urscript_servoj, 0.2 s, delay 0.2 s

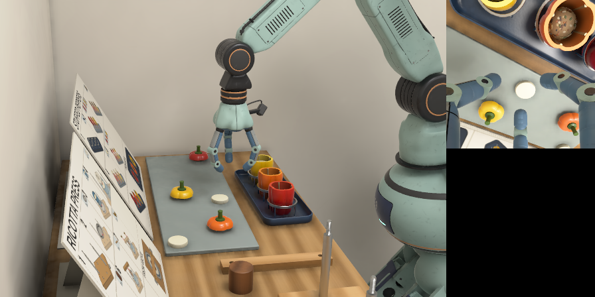R joints -15 20 104 -3 48 -83, 447 119 93, 0 0 -100, -17 99 0, 54, tips 0 -35 146, 30 17 146, -31 18 147. Torso joints 253. Camera 482 1495 616, -1 -94 -33, -100 0 2
servoj([-0.2549, 0.3425, 1.8123, -0.0523, 0.8353, -1.4560])
rq_move(158)
set_thumb([0.000, -0.035, 0.146])
set_index([0.030, 0.017, 0.146])
set_middle([-0.031, 0.018, 0.147])
set_torso([0.253])

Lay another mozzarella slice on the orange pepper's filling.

servoj([-0.3040, 0.4254, 1.6897, -0.0548, 0.8692, -1.4075])
set_index([0.030, 0.018, 0.146])
set_middle([-0.031, 0.018, 0.146])
